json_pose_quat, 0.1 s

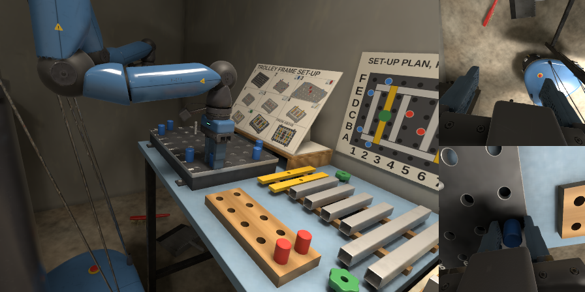R 373 -276 66, 0 0 -100, -6 -100 0, 36. L 433 464 132, 0 0 -100, 0 -100 0, 94. Base. Camera 35 -772 331, 54 77 -34, 83 -55 9
{"right": {"position": [0.373, -0.276, 0.066], "rotation": [0.000, 1.000, -0.028, -0.001], "gripper": 0.036}, "left": {"position": [0.433, 0.464, 0.132], "rotation": [0.000, 1.000, 0.000, 0.000], "gripper": 0.094}, "base": [0.000, 0.000, 0.000]}

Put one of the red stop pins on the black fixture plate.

{"right": {"position": [0.373, -0.277, 0.092], "rotation": [0.000, 1.000, -0.028, 0.000]}}
